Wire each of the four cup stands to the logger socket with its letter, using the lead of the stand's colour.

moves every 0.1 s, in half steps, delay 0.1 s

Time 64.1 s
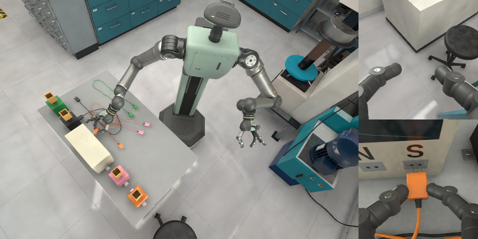C562 R408791370444562444427496568019t500480644i523578645m500517646r477588641e460759490 L633740341508557418400500491039t500529645i523402633m500473646r477398629e694740421

R492498492
R493498494t500518492m500472486
R492498492t500522490m500467482
R490498491t500526488m500462478
R489498490t500528485m500458473e487492490
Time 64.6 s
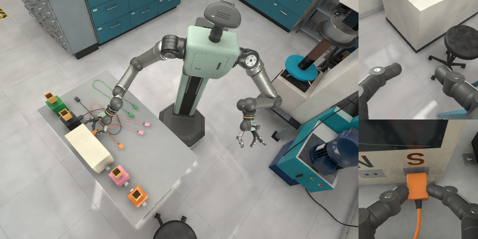C562 R406791368444562445427496568019t500481644i523578645m500517646r477588641e460759488 L633740341508557418400500491039t500529645i523402633m500473646r477398629e694740421

R486498488t500531483m500454468e486492488
R486498487t500534480m500451463e492496486
R486496487e494498485
R484496487e494498487
R484496489t500533481e494498492
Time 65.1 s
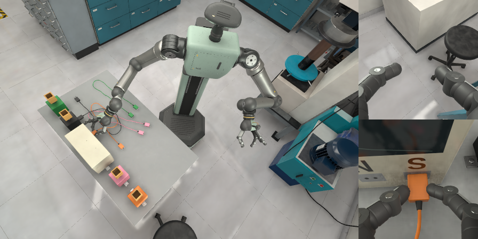C562 R405791367444562445427495568018t500482643i523578645m500517645r477588641e458758486 L633740341507557418400500491039t500529645i523402633m500473646r477398629e694740421

R496496500e500500504
R504496509
R507496510
hold
hold
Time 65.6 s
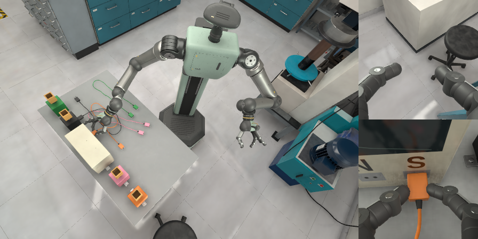C562 R406791367444562445427496569018t500482643i523578645m500517646r477588641e459759488 L633740340508557418400500491039t500529645i523402633m500473646r477398629e694740421

hold
R501496502t500526487m500460475
R500496500t500509496m500484494
Rt500499500m500500501
R502498504
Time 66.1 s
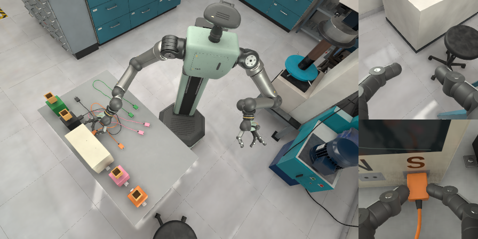C562 R406791368444562444427496568019t500481643i523578645m500517646r477588641e459759488 L633740341508557418400500491039t500529645i523402633m500473646r477398629e694740421

R505496507m500501500
R512492512t500500499
R529484516499504503500t500499500m500502499
R548478514498506505500t500500499m500500499
R565478494499510507500t500496500i500502499m500504499r500501499e469472498
